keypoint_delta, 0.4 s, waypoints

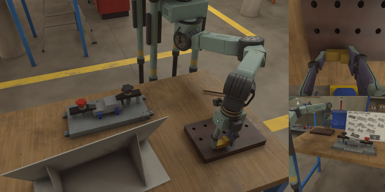R 258 670 538, 0 100 0, 95 0 31, 51. Base. Camera 731, -2 65 76, 100 2 0

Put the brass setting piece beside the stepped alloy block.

R376438571511500503488500496 B500500500
